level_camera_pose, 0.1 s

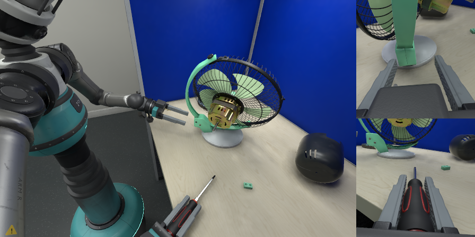R 25 480 242, 64 -2 77, 77 2 -64, 30. L 15 418 589, 94 27 -21, -21 0 -98, 62. Camera 507, -2 58 81, 100 3 0
R506620310564498577577502436030 L504605397594527479479500402062

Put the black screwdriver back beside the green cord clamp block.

R506620311564498577577502436000 L497602394594523476475500403062
